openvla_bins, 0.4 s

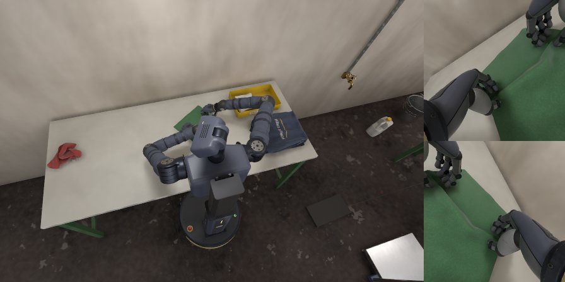R -39 -184 1669, -9 48 87, -89 -44 15, 20, tips 16 33 123, 21 67 125, 4 69 125, -13 65 122, -27 67 109. L -158 -62 1592, -7 46 88, 60 73 -33, 20, tips 16 -33 123, 21 -67 125, 4 -69 125, -13 -64 122, -28 -66 109. Base. Camera 2170, 5 -50 -87

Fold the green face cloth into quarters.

128 128 127 128 128 128 89 128 124 128 128 131 129 128 130 128 128 134 128 128 133 128 128 128 128 128 128 128 88 128 133 129 128 124 129 128 126 128 128 122 128 128 122 128 128 128 128
